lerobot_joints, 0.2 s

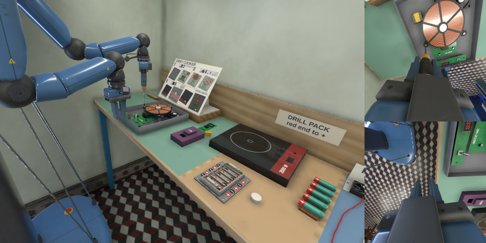R joints -16 -12 117 0 -105 -82, 349 -138 972, 0 0 -100, 99 15 0, 24. L joints -17 30 77 0 -107 -11, 585 65 1044, 0 0 -100, -47 -88 0, 30. Torso joints 845. Base. Camera 80 -840 1295, 61 67 -43, 76 -65 7
{"right_j1.pos": -16.2, "right_j2.pos": -11.6, "right_j3.pos": 117.0, "right_j4.pos": -0.1, "right_j5.pos": -105.2, "right_j6.pos": -82.3, "right_grip.pos": 26, "left_j1.pos": -16.7, "left_j2.pos": 29.9, "left_j3.pos": 76.7, "left_j4.pos": -0.1, "left_j5.pos": -106.7, "left_j6.pos": -11.3, "left_grip.pos": 32, "t1.pos": 845.0, "forward.pos": 0.0, "left.pos": 0.0, "turn_left.pos": 0.0}

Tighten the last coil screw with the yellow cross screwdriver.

{"right_j1.pos": -16.2, "right_j2.pos": -11.6, "right_j3.pos": 117.0, "right_j4.pos": -0.1, "right_j5.pos": -105.2, "right_j6.pos": -82.3, "right_grip.pos": 26, "left_j1.pos": -16.8, "left_j2.pos": 29.9, "left_j3.pos": 76.6, "left_j4.pos": 0.0, "left_j5.pos": -106.7, "left_j6.pos": 17.1, "left_grip.pos": 0, "t1.pos": 845.0, "forward.pos": 0.0, "left.pos": 0.0, "turn_left.pos": 0.0}
